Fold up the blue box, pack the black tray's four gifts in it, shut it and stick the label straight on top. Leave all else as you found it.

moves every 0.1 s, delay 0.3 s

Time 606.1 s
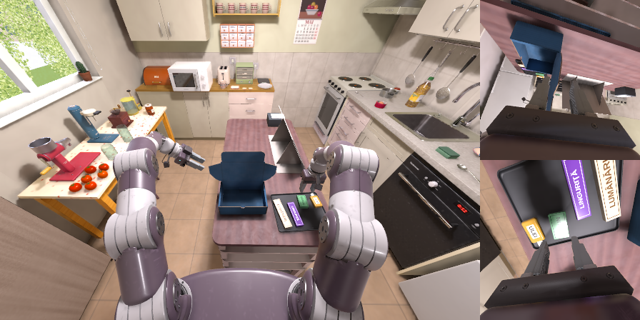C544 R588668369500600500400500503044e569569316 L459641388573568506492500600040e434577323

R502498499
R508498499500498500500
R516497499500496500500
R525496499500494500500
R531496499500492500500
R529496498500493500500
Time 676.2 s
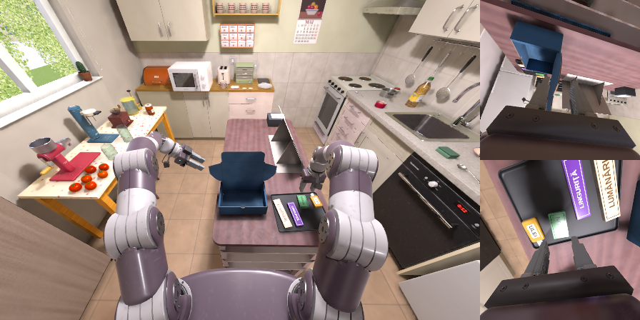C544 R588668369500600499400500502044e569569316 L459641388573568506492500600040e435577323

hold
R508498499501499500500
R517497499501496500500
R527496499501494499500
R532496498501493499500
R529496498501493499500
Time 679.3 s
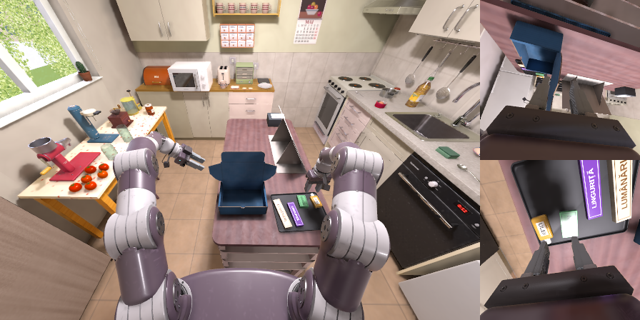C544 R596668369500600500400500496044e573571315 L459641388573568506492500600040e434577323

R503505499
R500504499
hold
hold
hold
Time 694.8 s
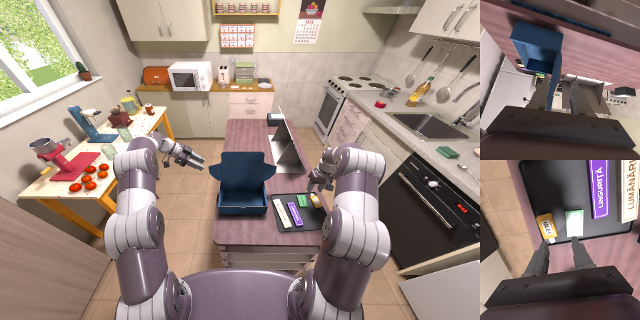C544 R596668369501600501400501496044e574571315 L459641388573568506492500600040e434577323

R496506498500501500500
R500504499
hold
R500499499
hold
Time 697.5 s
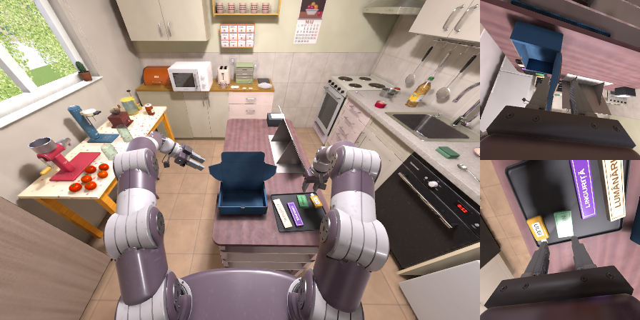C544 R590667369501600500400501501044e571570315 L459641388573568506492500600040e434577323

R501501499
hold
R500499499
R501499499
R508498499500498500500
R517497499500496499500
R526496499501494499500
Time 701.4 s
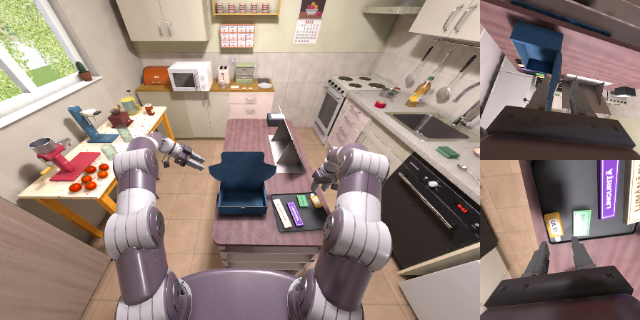C544 R603667369500600502400500490044e577572315 L459641388573568506492500600040e434577323

hold
R492498499500502500500
R482497499500504500500
R473495499500506500500
R468495499499507500500
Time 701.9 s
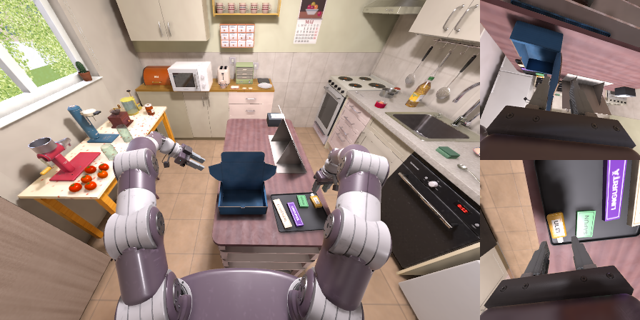C544 R604669369500600501401500489044e578573315 L459641388573568506492500600040e434577323

R471495499499507500500
R477497499499506501500
R487501499
R496506499
hold
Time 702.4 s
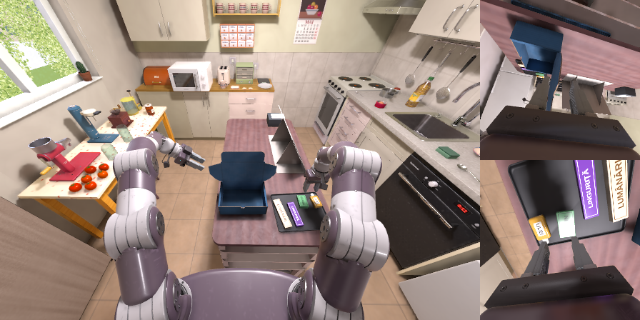C544 R591667369501600500400501500044e571570315 L459641388573568506492500600040e434577323

hold
hold
R500499499
R501499499
R508498499501498500500
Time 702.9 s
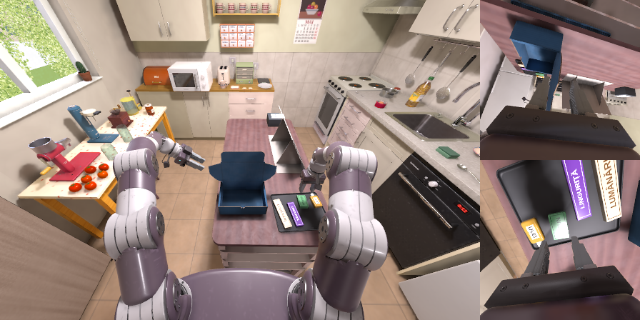C544 R588669369500600499400500502044e569570316 L459641388573568506492500600040e434577323

R517497499501496500500
R526496499501494499500
R531496498501493499500
R529496498501493499500
R523497499501495499500
R513501499500497500500
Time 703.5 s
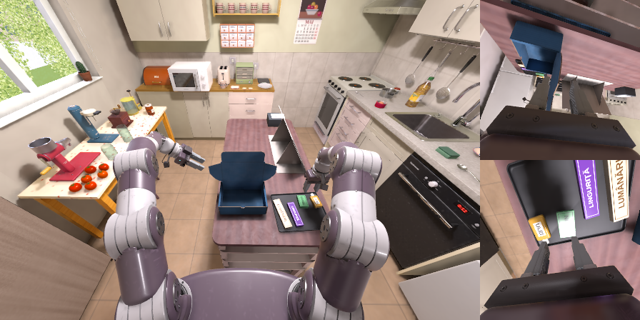C544 R595668369500600500400500497044e573571315 L459641388573568506492500600040e434577323

R503506499500499500500
R500504499
hold
hold
hold
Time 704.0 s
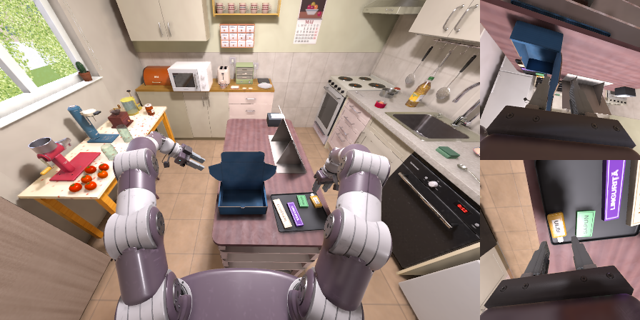C544 R604669369500600501401500489044e578573315 L459641388573568506492500600040e434577323

R491498499500502500500
R482497499499504500500
R473496499499506500500
R468496499499507501500
R470495499499507501500
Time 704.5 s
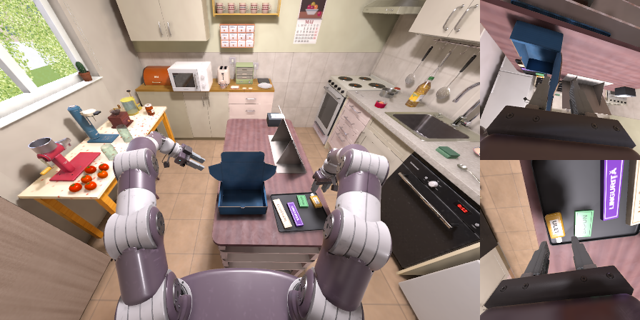C544 R602669369501600501400501491044e577573315 L459641388573568506492500600040e434577323

R477497499499506501500
R488501499
R496506499
hold
hold
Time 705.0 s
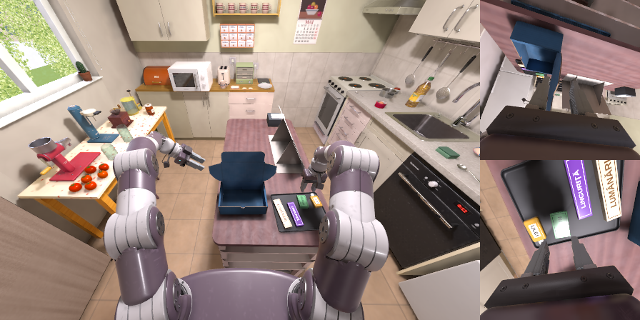C544 R588667369500600500400500503044e570569315 L459641388573568506492500600040e435577323

hold
R500499498
R502499498
R508498499501498500500
R517497500501496499500
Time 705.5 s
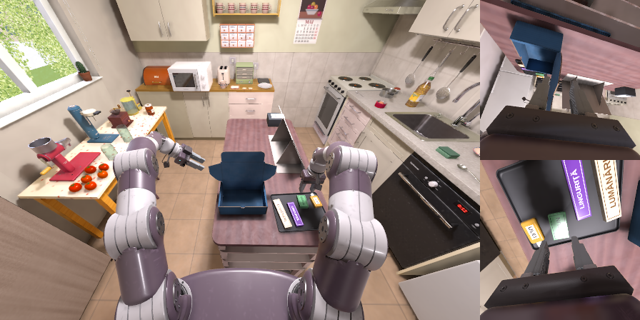C544 R588669369500600499400500503044e569570316 L459641388573568506492500600040e434577323

R526496499501494499500
R531496499501493500500
R529496499501493500500
R523497499501494499500
R512501499
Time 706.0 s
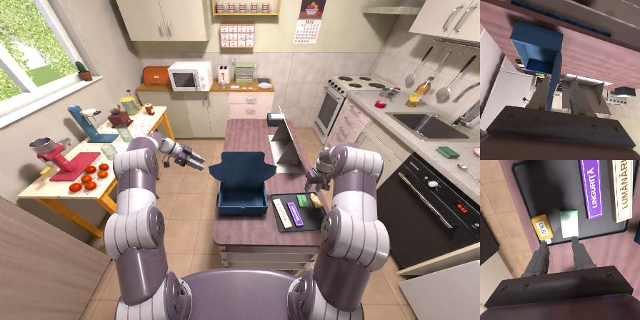C544 R596668369500600501400500496044e573571315 L459641388573568506492500600040e434577323

R503505499
R500504499
hold
hold
hold
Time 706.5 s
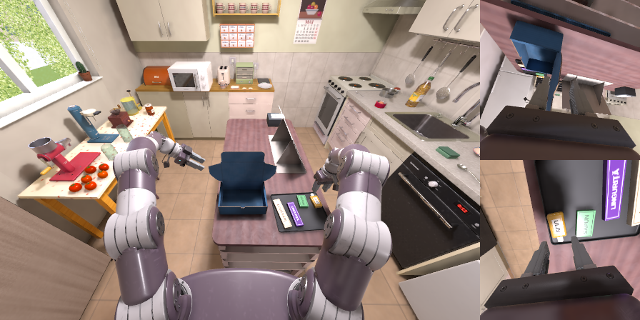C544 R604669369500600501401501489044e578573315 L459641388573568506492500600040e434577323

R492498499500502500500
R482497499499504500500
R473496499499506500500
R468495498499507501500
R471494498499507501500
R477497498499506501500
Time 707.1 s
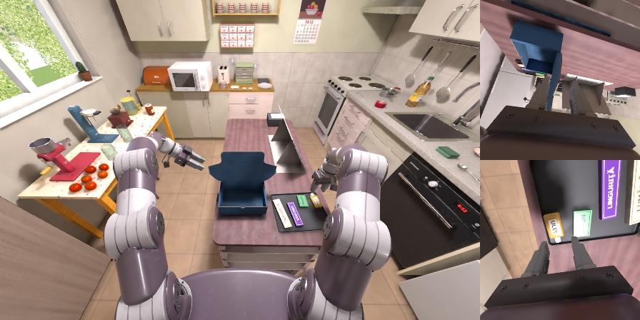C544 R601669369501600501400501492044e575572315 L459641388573568506492500600040e434577323

R487502499
R496506499
hold
hold
R500499499
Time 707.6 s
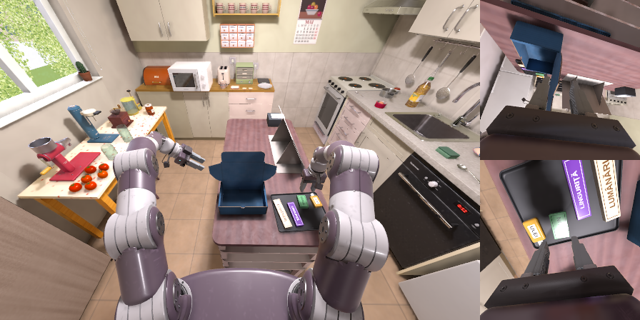C544 R588667369500600499400500503044e569569315 L459641388573568506492500600040e435577323

hold
R501499499
R508498499501498500500
R517497500501496500500
R526496499501494499500
R531496499501493499500
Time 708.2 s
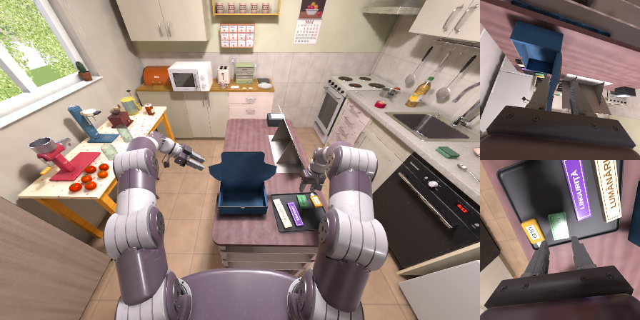C544 R588669369500600499400500503044e569570316 L459641388573568506492500600040e434577323

R529496499501493499500
R523497499501494499500
R512501499
R503505499
R500504499
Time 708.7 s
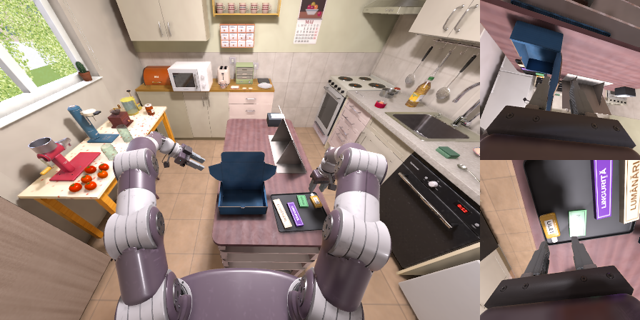C544 R601667369500600501400500492044e576572315 L459641388573568506492500600040e434577323

R500501499500500500500
hold
hold
R491498499500502500500
R482497499500504500500
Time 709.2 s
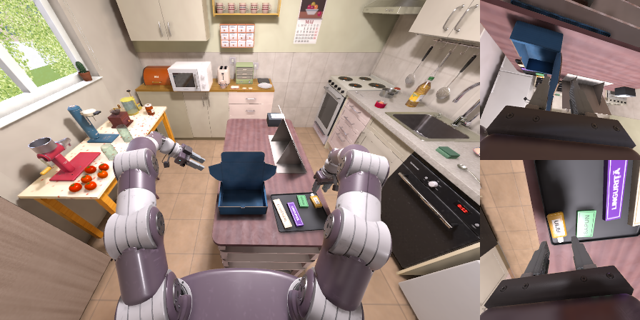C544 R604669369501600501401501489044e578573315 L459641388573568506492500600040e434577323

R473495499499506500500
R468495498499508501500
R470495499499507501500
R477497499499505501500
R488502499
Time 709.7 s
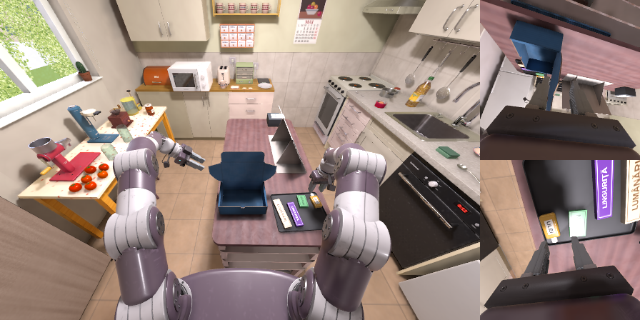C544 R598668369501600501400501495044e574571315 L459641388573568506492500600040e434577323

R496506498
R500505499
hold
hold
hold
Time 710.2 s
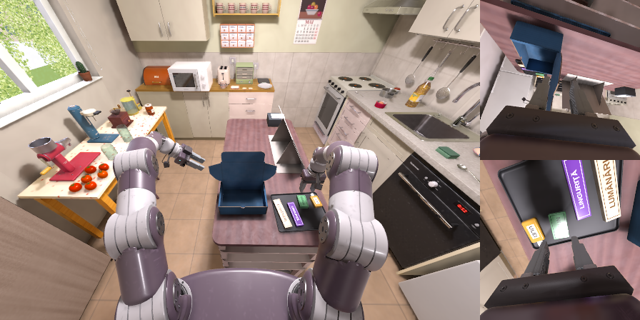C544 R588668369500600499400500502044e569570316 L459641388573568506492500600040e434577323

R508497499501499500500
R517496499501497500500
R526496499501494499500
R531496499501492499500
R529496499501493499500
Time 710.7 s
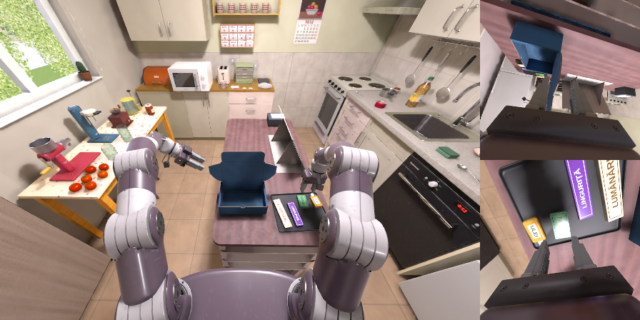C544 R590668369500600500400500501044e570570316 L459641388573568506492500600040e435577323

R523497499500495499500
R512501499500497500500
R503505499
R500504499
hold
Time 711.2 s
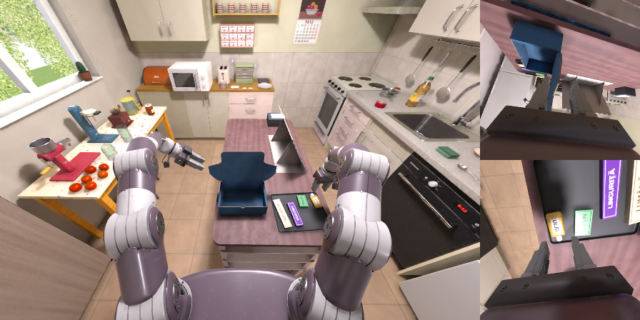C544 R604667369501600501401501490044e577572315 L459641388573568506492500600040e434577323

hold
hold
R492498499500502500500
R483497499500504500500
R473495499500506500500
R468495498499508500500
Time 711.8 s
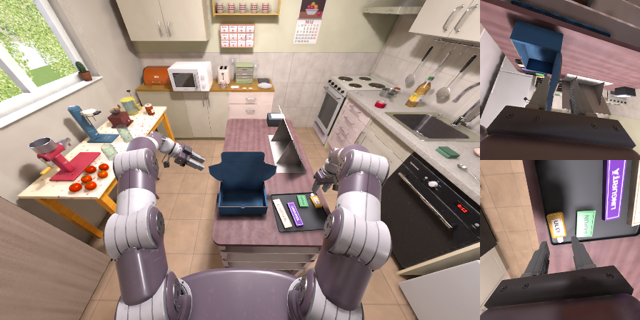C544 R604669369500600501401500489044e578573316 L459641388573568506492500600040e434577323

R470495498499507500500
R477497498499505501500
R487502498
R496505499500501501500
R500504499
